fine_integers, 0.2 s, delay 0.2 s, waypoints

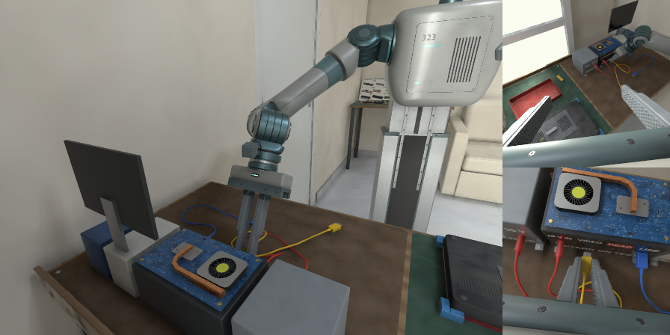R 731 -445 60, 45 -10 -89, -21 -98 0, 19. L 551 30 406, 51 -58 -64, -68 -73 12, 128. Base. Camera 1118 -269 400, -87 -35 -36, -35 93 -5
73084,-44550,5979,29875,-3228,7325,1868,55116,2968,40614,23747,-8580,10340,12800,0,0,0

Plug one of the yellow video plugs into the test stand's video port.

73934,-44814,6003,29877,-3224,7325,0,55131,3022,40602,23740,-8574,10350,12800,54,-18,10
